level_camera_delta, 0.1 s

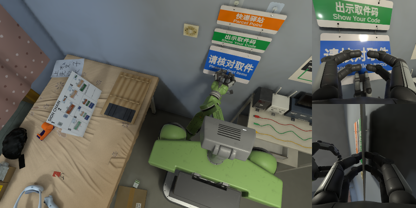R 377 1059 693, 15 -93 33, 32 36 87, 0, tips 18 -6 146, 18 7 146, -18 7 145, -18 -6 146. L 355 963 643, 53 -11 84, 84 0 -53, 10, tips 18 13 130, 18 -13 131, -18 -13 130, -18 13 131. Base. Camera 1416, -6 90 43, 100 7 0

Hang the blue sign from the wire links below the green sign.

R501504504501500500500t500526483i500462473m500467478r500535476 L500500500500500500499i500500500m500499500r500500500
